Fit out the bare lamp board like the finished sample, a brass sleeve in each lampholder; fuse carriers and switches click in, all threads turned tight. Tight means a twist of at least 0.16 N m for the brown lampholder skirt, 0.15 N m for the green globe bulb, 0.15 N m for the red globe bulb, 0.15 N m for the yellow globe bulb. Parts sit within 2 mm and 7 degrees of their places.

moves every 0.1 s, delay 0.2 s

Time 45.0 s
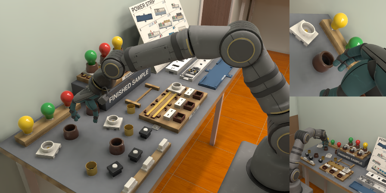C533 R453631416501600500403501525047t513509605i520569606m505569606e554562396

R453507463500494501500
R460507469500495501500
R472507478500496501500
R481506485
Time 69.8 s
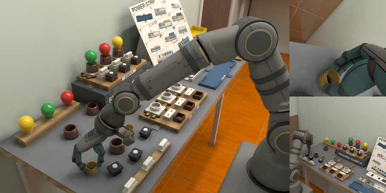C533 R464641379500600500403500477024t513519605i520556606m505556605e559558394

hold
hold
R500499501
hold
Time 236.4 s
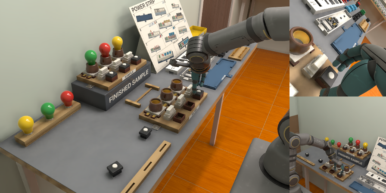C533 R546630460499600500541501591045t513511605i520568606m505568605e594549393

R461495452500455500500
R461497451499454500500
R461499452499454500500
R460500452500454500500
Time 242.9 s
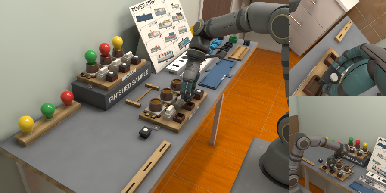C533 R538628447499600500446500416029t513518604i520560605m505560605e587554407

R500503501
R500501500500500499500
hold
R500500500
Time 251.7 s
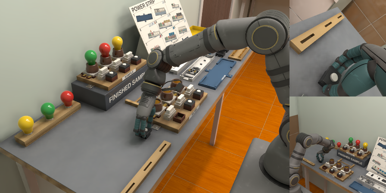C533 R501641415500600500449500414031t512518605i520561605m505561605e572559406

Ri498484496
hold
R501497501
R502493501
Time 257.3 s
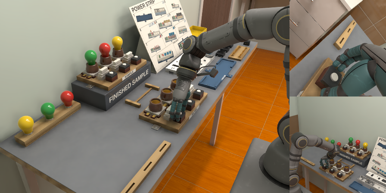C533 R529636430499600501447501415043t512512605i520567605m505567605e586552403

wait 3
R500497501
R499491501
R494485500500502500500t500494500i500506500m500506500
R485479500500506500500t500493500i500507500m500507500
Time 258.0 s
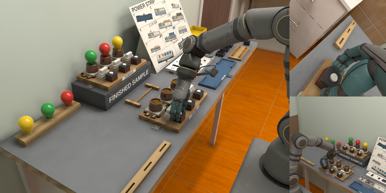C533 R529636430499600501447501415042t512512605i520567605m505567605e586552403

R470477499500513500500
R454478498499521500500
R441482497499527500500
R433487497499530501500
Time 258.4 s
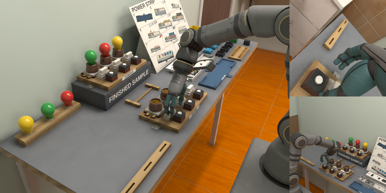C533 R525630430500600501443501418054t512506605i520573605m505573605e587552402

R430490497500532501500
R429493496500532501500
R429495496500532501500e471511497
R430498496500532501500
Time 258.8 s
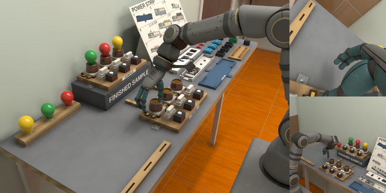C533 R503625429501600501418501443056t512505605i520573605m505573605e582553402

R435500497500530501500
R443502497500526502500
R456503498500521502500
R469504499500514501500
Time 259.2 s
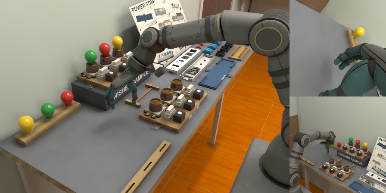C533 R481624428501600500404501473056t512505605i520573605m505573605e572557401

R481503500501509501500
hold
hold
hold
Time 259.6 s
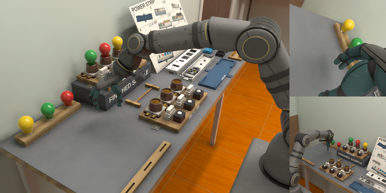C533 R471626428500600500401500489056t512505605i520573605m505573605e565561400

hold
hold
B502503500
B509512500
B519524500
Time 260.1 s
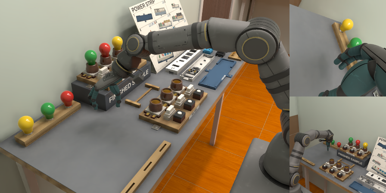C533 R470626427500600501401500490056t512505605i520573605m505573605e565562400

B528536500
B533543500
B535546499
B533543499
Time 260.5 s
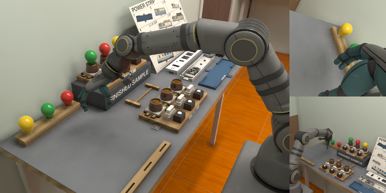C533 R463625425500600501401500490056t512505605i520573605m505573605e555562396

B528537500
B521527500
B511515500
hold
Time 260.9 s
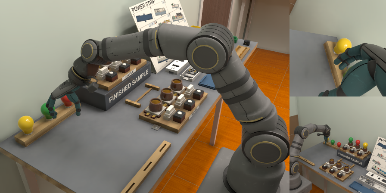C533 R439626416500600501401500490056t512505605i520573605m505573605e534562388

hold
hold
hold
hold
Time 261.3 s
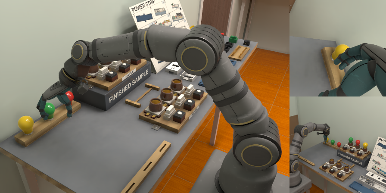C533 R435626414500600501401500490056t512505605i520573605m505573605e530562387

hold
R497494500500501500500
R493489500500504500500
R481484499500509500500
R469483499500515500500
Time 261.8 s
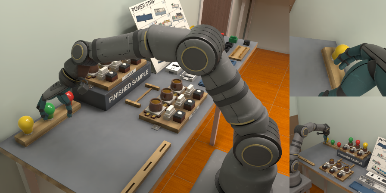C533 R435625414500600501400500490056t512505605i520573605m505573605e530562386

R457486498500519500500
R452490498500522500500
R453496497500521501500
R459500497500519501500
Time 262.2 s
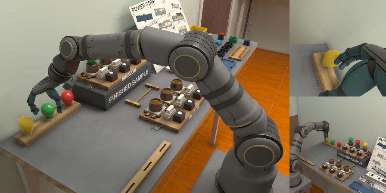C533 R427620414500600500400500503056t512505605i520573605m505573605e524565385

R470504497500514501500
R481507498500510501500
R490506499
hold
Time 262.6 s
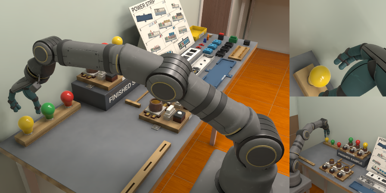C533 R413620413501600500403501525056t512505605i520573605m505573605e513578383

hold
hold
hold
R500504501
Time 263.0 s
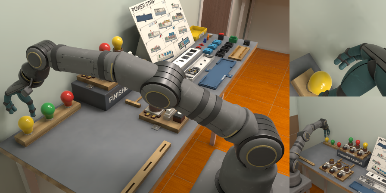C533 R411621413500600500404500529056t512505605i520573605m505573605e511581383

R500509501
R500515501
R499518501
R500519501
R500517501t500502500i500497500m500497500
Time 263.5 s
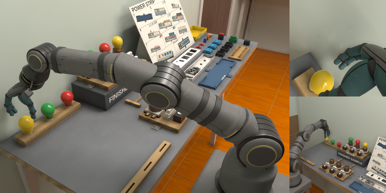C533 R410624413500600500404500529056t512505605i520573605m505573605e511582383

R501514501t500504500i500495500m500495500
R500509501i500495500m500495500
Rt500504500i500495500m500495500
R500502501t500504500i500495500m500495500
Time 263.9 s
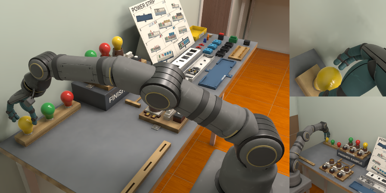C533 R410630413500600500404500529052t513507605i520571605m505571605e510582382

Rt500504500i500495500m500495500
Rt500504500i500495500m500495500
Rt500499500i500495500m501500500
Rt500503500i500499500m500499500
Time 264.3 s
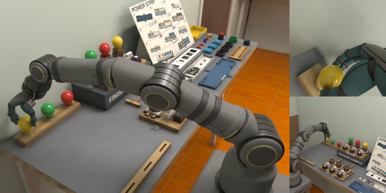C533 R410631413500600500404500529042t513511605i520565605m505565605e510582382

Rt501511499i500497500m500496499
Rt501518497i499495499m500493498
Ri499493499m500492498
Rt501518497i499490498m500490497
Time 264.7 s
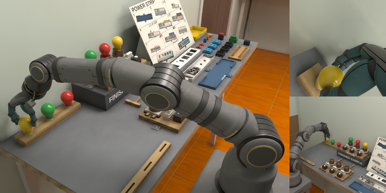C533 R410631413500600500404500529040t513511605i520563606m505564605e510582382

R501496500t501517497
R501490500
R501480501
R502470501
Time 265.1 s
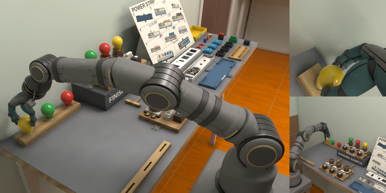C533 R410631413500600500404500529038t513513605i520563605m506564605e510582382

R509465506500498500500
R521464512500495500500
R536467520500491500500
R550473526500487500500
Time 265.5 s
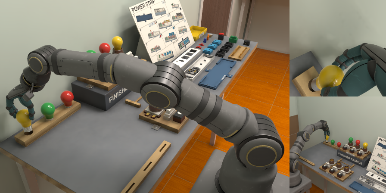C533 R411624413500600500404500529038t513513605i520563605m506563605e511581383

R559479530500484500500
R564484533500483499500
R566488534500483499500
R567492534499483499500
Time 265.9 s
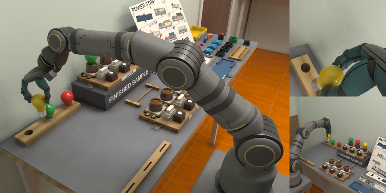C533 R424614421499600500402499517038t513513605i520563605m506563605e522568386

R567494534499483500500
R566496535499482500500
R566497536500482499500
R566498536500482499500e521494509
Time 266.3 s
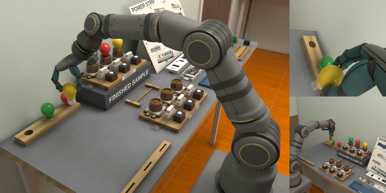C533 R445611431499600500400499499038t513513605i520563605m506563605e536559390

R567499535500483499500
R567500535499483500500
R567501536499483500500
R567502536499483499500
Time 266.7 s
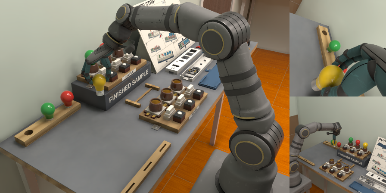C533 R463610441500600501402500482038t513513605i520563605m506563605e544556393

R567503536500483499500
R567503536500482499500
R567504536500482499500
R566505536500482499500
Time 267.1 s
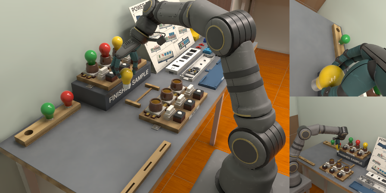C533 R487611453499600500408500461038t513513605i520563605m506563605e548556398

R566506535499483499500
R565507535499483500500
R561507532499485500500
R554508528500486500500
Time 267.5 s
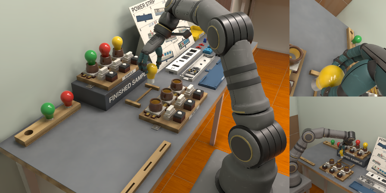C533 R508612465500600500417500444038t513513605i520563605m506563605e550560407

R542508522500489499500
R529507515
R516506509500496499500
hold
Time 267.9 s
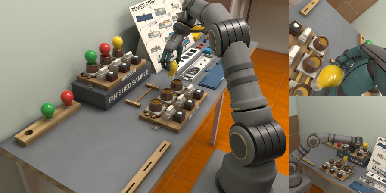C533 R526615474499600500427499432038t513513605i520563605m506563605e554567417

R503502502
hold
Rt502517497m499491498
hold
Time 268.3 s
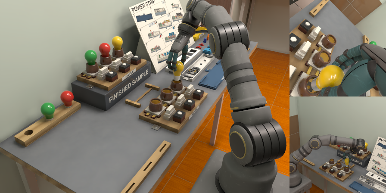C533 R530616476500600500430500429038t513513605i520563605m506563605e555569420

hold
R499501499
R499502499
R500505499
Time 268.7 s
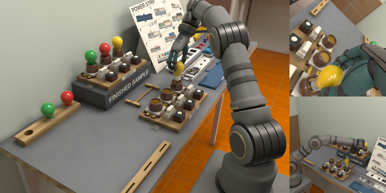C533 R531616477500600500430500429037t513513605i520563605m505563605e555569420

R500506499
R500507500
R499507500
R499508500
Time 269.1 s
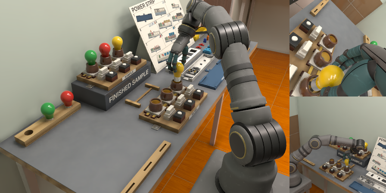C533 R531618476500600500430500429037t513513605i520563605m505563605e555569420

R500508500
R500507500
R500506500
hold
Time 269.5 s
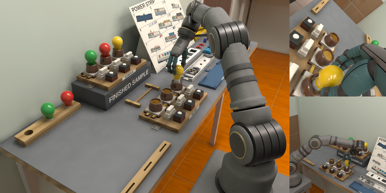C533 R531620476500600500430500429037t513513605i520563605m505563605e554569420

hold
hold
R499501500500518500500
R499502500500537500500e503477476
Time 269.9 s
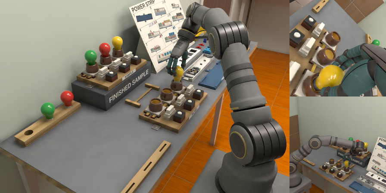C533 R531621476500600500430500429037t513513605i520563605m505563605e554569420

R499502500500553500500
R499502501500559500500
R500501501500560500500
R500501501500561501500
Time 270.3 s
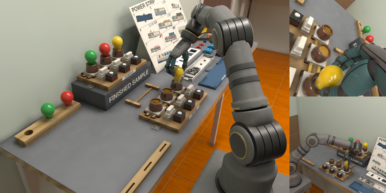C533 R530622476500600500412500453038t513512605i520562605m505563605e555564414

R500501501500561501500t500518496m501492498
R500502501500560501500
R500502501500558500500
R500501501500554500500
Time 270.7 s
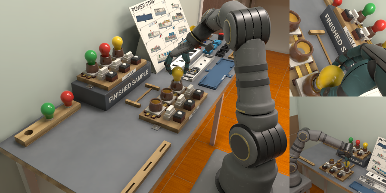C533 R530622476500600500402500518038t513512605i520562605m505563605e558555400

R501501501500549500500
R501502500500544500500t503518497
R501502500500541500500
R500502500500539499500
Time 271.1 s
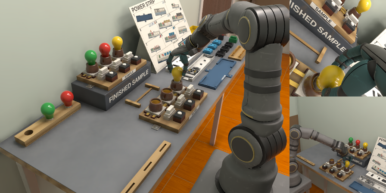C533 R530622477500600499425500566037t511513604i520562605m506563605e562550387

R500502500500538499500
R500501501500538499500
R500501501500540499500
R500501501500543499500
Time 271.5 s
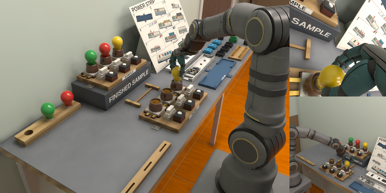C533 R531622477499600499467500595037t512513604i520563605m506564605e564549382

R500501501500548499500
R501501501501553499500t504517497i498490498m499490498
R501501500500558499500
R501501500500560498500
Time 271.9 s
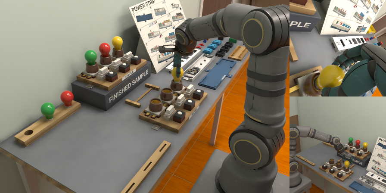C533 R531622477499600499506501600037t512513604i520563605m506564605e561549383

R500501500500561498500
R500501500500561499500
R500501500500561499500
R500502499499560499500
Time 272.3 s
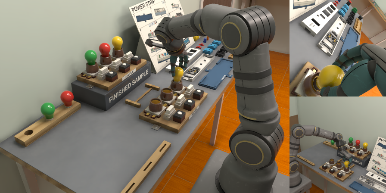C533 R531622477499600500563501578038t514513604i520563605m505563605e551552390

R499502499499554499500
R499502499499546500500t501514498i499493499m500494499
R499501500499533500500t500505500i500498500m500498500
R499501500499522500500t500499500i500501500m500501500
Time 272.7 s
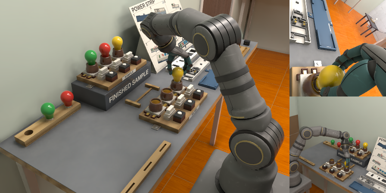C533 R531622477499600501599500515037t514513604i520563605m505563605e539561400

Rt500499500i500501500m500501500
R499501500499504500500t501498500i500502500m500502500
R500500500499494500500t501498500i500502500m500502500
R500500500499483500500t500495500i500506500m500506500
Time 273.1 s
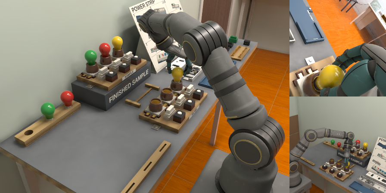C533 R531622476500600501599500485041t513511604i520564605m505565606e536566406

R500499500499466500500i500507500m500507500
R500498500500450500500t499497500i500505500m500505500
R499498500500439500500
R499498500500433500500
